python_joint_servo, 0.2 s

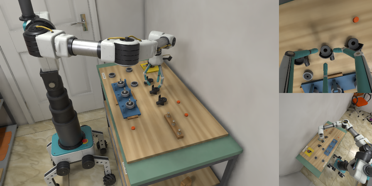R joints 91 35 -100 78 -89 79 -2, 601 -136 83, 0 0 -100, -70 -71 0, 59, tips 0 -36 199, 31 18 199, -31 18 199. Torso joints 336. Base. Camera 211 -1129 782, 22 78 -59, 96 -29 -3
arm.servo_j([1.585, 0.608, -1.753, 1.362, -1.559, 1.370, -0.034])
arm.gripper.move(0.059)
arm.move_thumb(0.000, -0.036, 0.199)
arm.move_index(0.031, 0.018, 0.199)
arm.move_middle(-0.031, 0.018, 0.199)
torso.move(0.336)
base.move(0.000, 0.000, 0.000)

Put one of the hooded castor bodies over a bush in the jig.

arm.servo_j([1.576, 0.604, -1.756, 1.356, -1.565, 1.361, -0.035])
arm.move_index(0.032, 0.019, 0.199)
arm.move_middle(-0.032, 0.018, 0.199)
